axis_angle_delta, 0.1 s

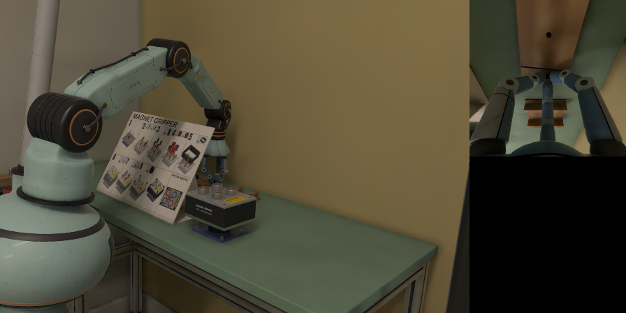R 503 380 38, 1 1 -100, 99 -14 1, 9, tips 0 -12 146, 11 6 146, -10 6 146. Base. Camera -120 -1060 472, 42 88 -22, 90 -43 5

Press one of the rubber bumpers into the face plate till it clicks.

position: 0.1 -0.7 1.4; gripper: 0.0; thumb: 0.0 1.5 -0.8; index: -1.9 -1.1 -1.3; middle: 2.0 -1.1 -1.3
base: 0.0 0.0 0.0
